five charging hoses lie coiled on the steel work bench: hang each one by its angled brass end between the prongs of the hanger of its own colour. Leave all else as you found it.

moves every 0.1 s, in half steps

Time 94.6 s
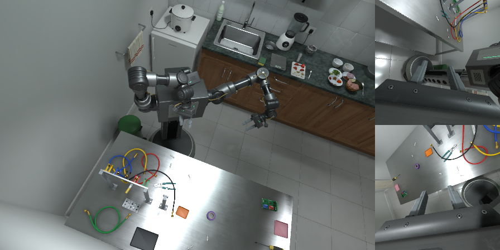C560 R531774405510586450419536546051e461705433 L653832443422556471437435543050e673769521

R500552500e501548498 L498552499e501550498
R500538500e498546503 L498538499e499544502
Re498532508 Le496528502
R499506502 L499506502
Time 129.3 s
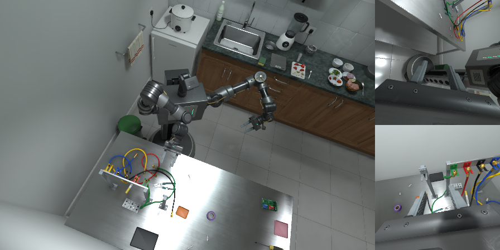C560 R505789348471554421405493531055e479719423 L653840443422556471437435543050e673777521

hold
hold
hold
hold
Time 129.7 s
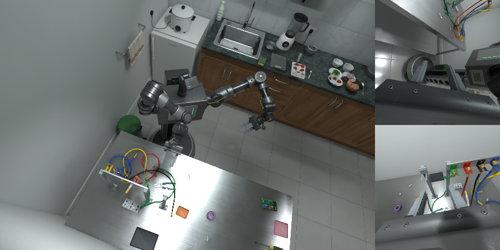C560 R505789348471554421405493531055e479719423 L653840443422556471437435543050e673777522

hold
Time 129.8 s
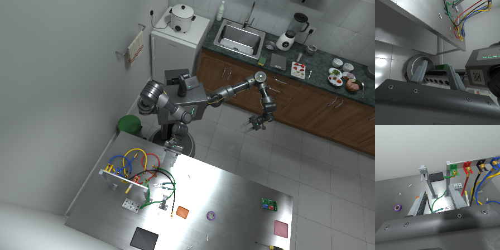C560 R505789348471554421405493531055e479719423 L653840443422556471437435543050e673777522

hold
R500500500
done
